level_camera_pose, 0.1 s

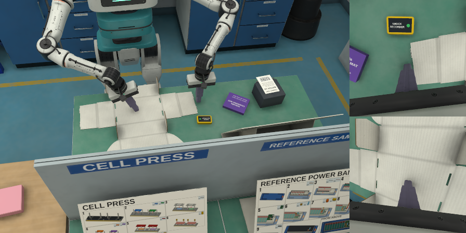R -150 1256 970, 34 94 7, -92 34 -20, 0. L 157 1250 1029, 0 100 0, -98 0 -19, 0. Base. Camera 1272, 3 81 59, 100 -3 0
R463814492534594507408534480000 L539813507500600500402500481000 B500500500

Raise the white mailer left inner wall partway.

R463817493533594507408534480000 L539815507500600500402500481000
